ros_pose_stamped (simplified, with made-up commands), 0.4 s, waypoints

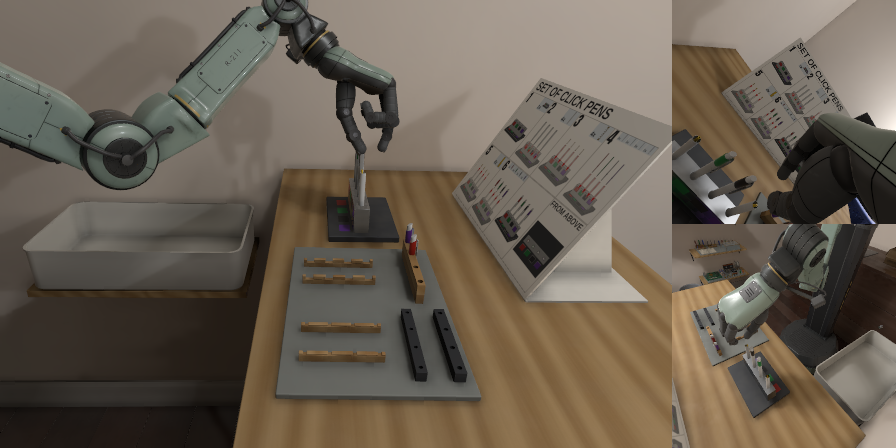R 782 198 994, 9 -29 -95, 99 -8 11, 7, tips 20 37 149, 21 76 150, 8 52 89, -14 48 79. Camera 544 -578 1225, 20 88 -43, 98 -21 3
pose: {position: {x: 0.7819, y: 0.1976, z: 0.9942}, orientation: {x: 0.731, y: 0.665, z: -0.067, w: 0.139}}
gripper: {position: 0.0075}
thumb: {thumb_x: 0.0197, thumb_y: 0.0374, thumb_z: 0.1486}
index: {index_x: 0.0211, index_y: 0.0756, index_z: 0.1501}
middle: {middle_x: 0.0083, middle_y: 0.0524, middle_z: 0.0890}
ring: {ring_x: -0.0135, ring_y: 0.0484, ring_z: 0.0794}

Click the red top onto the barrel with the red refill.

pose: {position: {x: 0.7888, y: 0.1547, z: 0.9803}, orientation: {x: 0.569, y: 0.807, z: -0.035, w: 0.151}}
gripper: {position: 0.0077}
thumb: {thumb_x: 0.0191, thumb_y: 0.0368, thumb_z: 0.1487}
middle: {middle_x: 0.0083, middle_y: 0.0528, middle_z: 0.0887}
ring: {ring_x: -0.0136, ring_y: 0.0486, ring_z: 0.0787}
